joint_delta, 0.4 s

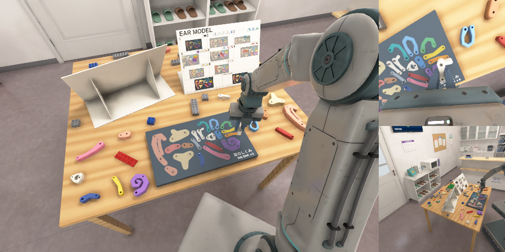R joints -24 26 3 116 -3 38 6, 456 200 94, 0 0 -100, 40 -92 0, 14. Torso joints 427. Base. Head 27 54. Camera -12 183 698, 52 27 -81, 46 -89 0

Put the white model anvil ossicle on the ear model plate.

R423530571456448520430493 B500500500
